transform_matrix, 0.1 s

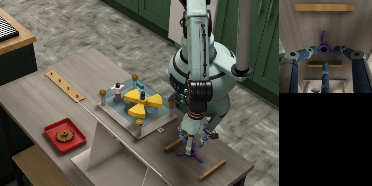R 341 364 42, 0 -1 -100, 87 -49 0, 48, tips 0 -32 147, 28 16 146, -28 16 147. Base. Camera 1171 1030 1115, -51 -59 -63, -77 64 2
matrix: 0.492 0.871 -0.003 0.341 0.871 -0.492 -0.007 0.364 -0.008 0.001 -1.000 0.042; gripper: 0.048; thumb: 0.000 -0.032 0.147; index: 0.028 0.016 0.146; middle: -0.028 0.016 0.147
base: 0.000 0.000 0.000

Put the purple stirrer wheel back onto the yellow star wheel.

matrix: 0.497 0.868 -0.003 0.340 0.868 -0.497 -0.006 0.364 -0.006 0.001 -1.000 0.039; thumb: 0.000 -0.032 0.146; index: 0.027 0.016 0.147; middle: -0.027 0.016 0.147
